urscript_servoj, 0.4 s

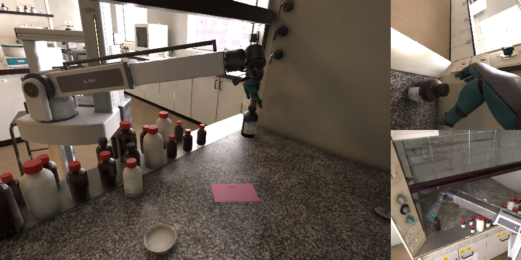R joints -84 101 309 44 -86 -110, 11 836 166, -8 45 -89, -99 -13 2, 93, tips 15 -10 122, 21 103 119, 4 105 123, -13 105 119, -28 102 98. Torso joints 592. Camera 884 568 410, -91 2 -41, 0 100 5
servoj([-1.4583, 1.7595, 0.309, 0.7613, -1.4975, -1.9251])
rq_move(0)
set_thumb([0.015, -0.010, 0.122])
set_index([0.021, 0.103, 0.119])
set_middle([0.004, 0.105, 0.123])
set_ring([-0.013, 0.105, 0.119])
set_little([-0.028, 0.102, 0.098])
set_torso([0.592])

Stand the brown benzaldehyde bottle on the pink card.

servoj([-1.4583, 1.7630, 0.309, 0.7524, -1.5365, -1.9551])
set_little([-0.028, 0.101, 0.098])
